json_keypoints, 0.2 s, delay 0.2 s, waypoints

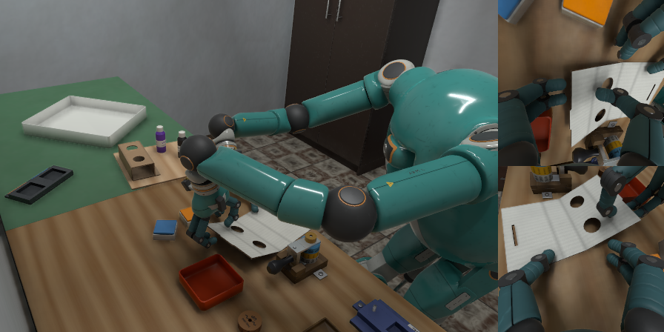R 555 51 24, -18 78 -60, 93 33 15, 79, tips 0 -49 145, 12 47 147, -12 47 147. L 598 152 28, -18 -15 -97, -71 -66 24, 38, tips 0 28 129, 12 -27 131, -12 -27 130. Base. Camera 598 865 630, -7 -86 -51, -100 5 5
{"right": {"points": [576.4, -42.8, 95.1, 508.7, 35.0, 16.3, 601.2, 67.2, 30.9], "thumb": [0.0, -48.6, 144.5], "index": [11.5, 47.4, 146.5], "middle": [-11.5, 47.4, 146.5]}, "left": {"points": [619.9, 169.9, 144.9, 576.9, 132.5, 35.3, 618.5, 170.8, 21.4], "thumb": [0.0, 28.3, 129.2], "index": [11.5, -27.1, 130.5], "middle": [-11.5, -27.0, 130.4]}, "base": [0.0, 0.0, 0.000]}

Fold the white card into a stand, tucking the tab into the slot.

{"right": {"points": [573.3, -42.1, 81.1, 508.5, 35.5, -0.5, 601.6, 66.6, 15.8], "thumb": [0.0, -48.3, 145.5], "index": [11.5, 48.0, 146.4], "middle": [-11.5, 48.0, 146.4]}, "left": {"points": [619.5, 168.7, 143.5, 577.9, 132.3, 33.6, 616.5, 168.0, 20.6], "thumb": [0.0, 24.3, 129.1], "index": [11.5, -23.2, 130.5], "middle": [-11.5, -23.1, 130.4]}, "base": [0.2, 0.4, 0.000]}
